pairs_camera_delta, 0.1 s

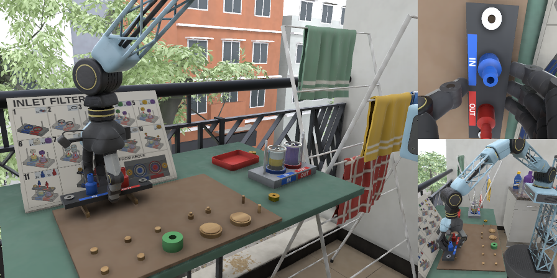R -253 123 773, 0 96 27, -57 -22 79, 52, tips 0 -38 175, 30 37 178, 0 37 178, -30 37 178. Base. Camera 386, 2 -96 -27

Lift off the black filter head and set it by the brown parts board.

position x=-2 y=+13 z=+4 rotation rx=+0.2 ry=-0.1 rz=+0.3 grip=-15 thumb thumb_x=+0 thumb_y=+28 thumb_z=-10 index index_x=+0 index_y=-17 index_z=-4 middle middle_x=+0 middle_y=-16 middle_z=-4 ring ring_x=+0 ring_y=-17 ring_z=-4 | base forward=+0 left=+0 turn_left=+0.0
